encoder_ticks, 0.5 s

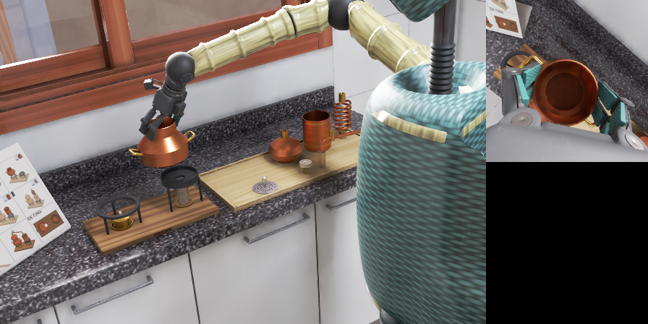R joints 111 25 68 90 81 60 65, 917 -4 1202, 52 6 -85, 10 -99 -1, 93. Torso joints 778. Base. Camera -417 1027 1896, 62 -64 -45, -74 -66 -9
3317,2328,2816,3077,2966,2736,2784,93,778,0,0,2048

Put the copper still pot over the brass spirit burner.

3288,2184,2830,2950,2983,2743,2802,83,778,0,0,2048
